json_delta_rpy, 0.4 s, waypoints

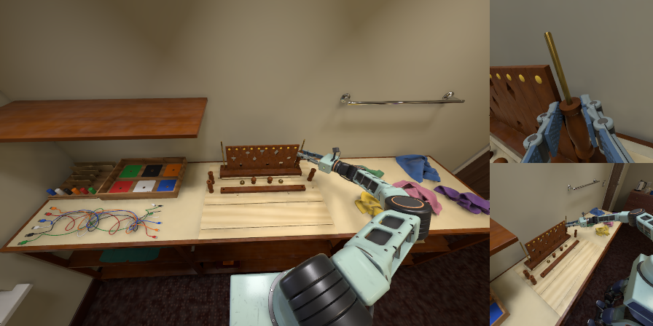R 704 -240 177, 76 62 -20, 64 -77 0, 28. Base. Camera 2 131 814, 71 -3 -70, -4 -100 0

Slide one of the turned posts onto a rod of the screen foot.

{"arm": {"position": {"x": 0.0, "y": 0.0, "z": -43.4}, "rotation": {"roll": -0.1, "pitch": 0.1, "yaw": -0.2}, "grip": 0.15}}
